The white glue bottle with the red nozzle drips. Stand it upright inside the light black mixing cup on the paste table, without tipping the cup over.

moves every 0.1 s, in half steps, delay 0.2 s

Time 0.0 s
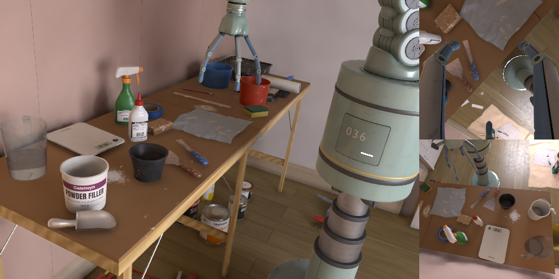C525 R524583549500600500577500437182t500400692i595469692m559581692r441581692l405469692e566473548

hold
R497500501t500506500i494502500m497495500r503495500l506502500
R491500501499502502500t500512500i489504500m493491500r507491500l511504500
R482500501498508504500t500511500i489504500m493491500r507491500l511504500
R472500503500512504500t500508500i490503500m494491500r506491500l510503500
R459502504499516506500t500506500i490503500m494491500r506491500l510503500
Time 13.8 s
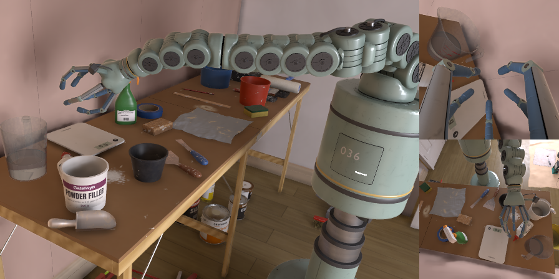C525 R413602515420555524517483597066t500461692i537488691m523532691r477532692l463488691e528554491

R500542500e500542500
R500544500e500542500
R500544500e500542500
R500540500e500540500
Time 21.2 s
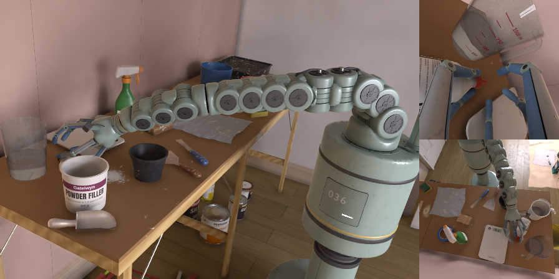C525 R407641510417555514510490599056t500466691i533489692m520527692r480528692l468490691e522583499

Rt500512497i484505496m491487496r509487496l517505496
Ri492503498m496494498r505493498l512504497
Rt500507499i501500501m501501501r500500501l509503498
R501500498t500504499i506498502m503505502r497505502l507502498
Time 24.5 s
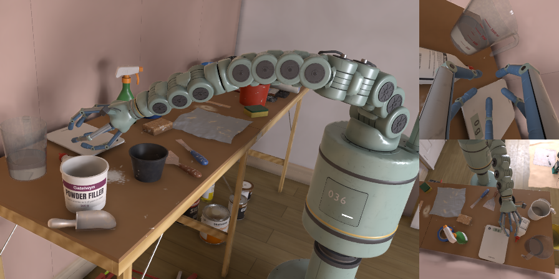C525 R417629514417554514509489599053t500467691i531490692m519526692r481526692l469490691e529564499

R492508499501500498500i503499500l497499500
R488512497
R482518497501500498500
R478526495502498496500
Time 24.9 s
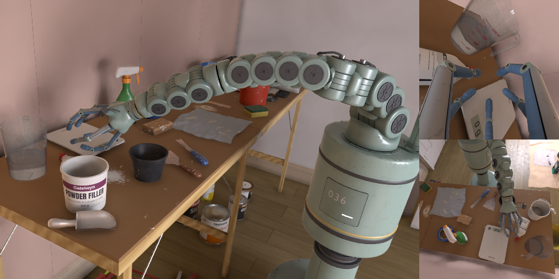C525 R415630514417554514509489599060t500464691i534489692m521529692r479529692l466489692e528566499

R476530494502498496500
R477526492499498497500
R484522491499498497500
R488518493501498498500
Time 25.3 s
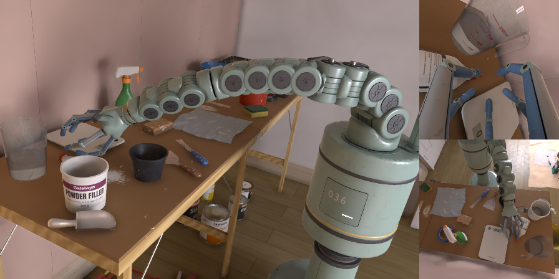C525 R410637512419557514508488599060t500464691i534489692m521529692r479529692l466489692e523573500

R492512492
R494508498
R496506494
R498508495
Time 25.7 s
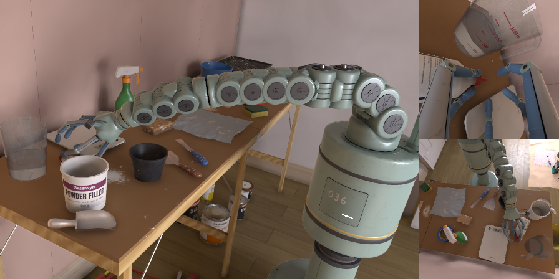C525 R408639511419558514508487599060t500464691i534489692m521529692r479529692l466489692e522578500

R497506497
R496504498501500498500
R496504498
R496504498
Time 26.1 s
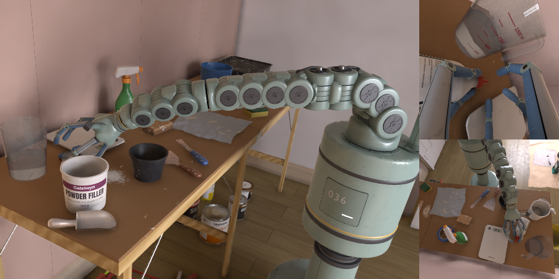C525 R408641510420558513507487599060t500464691i534489692m521529692r479529692l466489692e522582500

hold
hold
hold
hold
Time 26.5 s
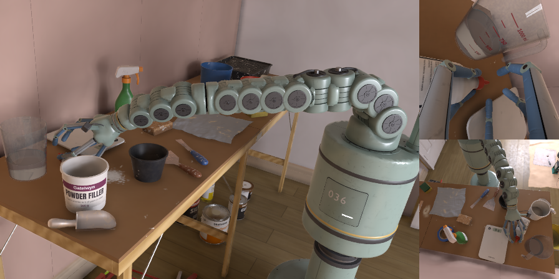C525 R407641510420558514507487599060t500464691i534489692m521529692r479529692l467489691e521583500

R498504499t500502500i497501500m498498500r502497500l502501500
R496504500t500504500i494502499m496495499r504495499l505502499
R496504500t500511497i484505496m490486496r510486496l515505496
Rt500518494i477508492m486480492r514480492l523507492
Rl521507493
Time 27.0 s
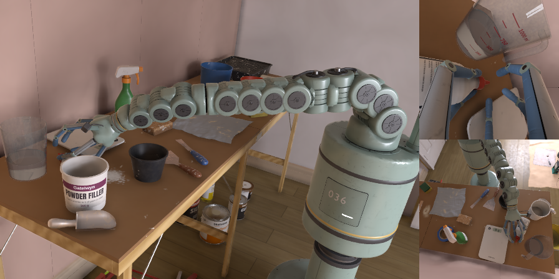C525 R407642510420558513507487599048t500467691i527491690m517523690r483523690l471490691e521586501

Rt500510497i497501499m498497499r502497499l514504496
Rt500506499i509497504m506508504r494508504l509503498
Rt500503500i513496505m508511505r492511505l505502499
Rt500502499i511496503m507510503r493510503l503501499
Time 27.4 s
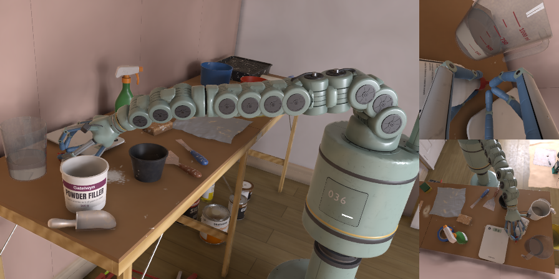C525 R407642510420558514507487599026t500468690i512496685m508510685r492510685l472491690e521586501

Rt500502500i508497502m505507502r495507502l501500500
Rt500501500i507498502m504506502r496506502l499500500
R499498502t500504499i501500500m501501500r499501500l503501499
R501498503t500509498i493502498m496494498r504494498l510503497
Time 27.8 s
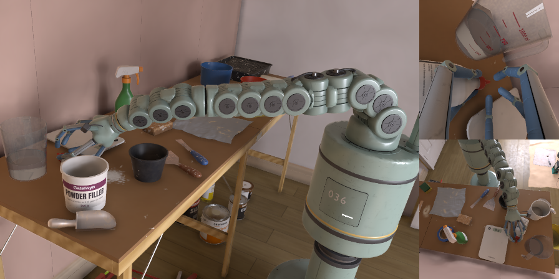C525 R407642510420558514507487599047t500466691i526492690m516522690r484522690l471491691e521586501

R503496503t500512497i488504496m492489496r508490496l515505496
R504492502t500512497i488504496m492489496r508489496l517506495
R504486506t500508498i497501499m498497499r502497499l512504497
R508486508t500509498i502499501m501502501r499502501l510503497
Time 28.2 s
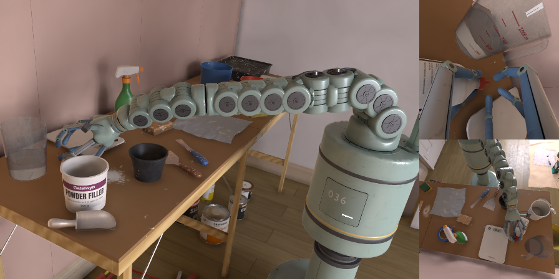C525 R407641510420558514507487599033t500468691i517494687m510514687r490514687l472491690e521583500

R510480507t500507499i506498503m504506503r496506503l506502499
R514476508i505498503
R519474510t500506499i505498502m503504502r497504502l505502499e507442509
R520468509t500505499i504499501m502503501r498503501l505502499e511442509
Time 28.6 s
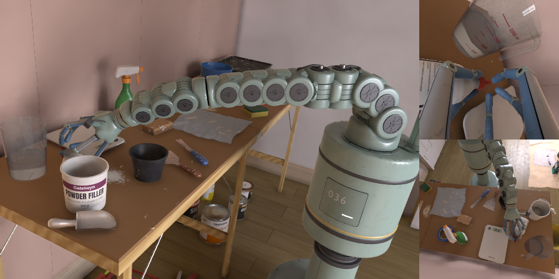C525 R409638512420558514507487599038t500467691i520493689m512517689r488517689l471491691e522575501

R522472509t500504499i503499501m502503501r498503501l504501499
R521476502i503499501m502503501r498503501
R519482506l503501500
R516488503t500503500m501502501
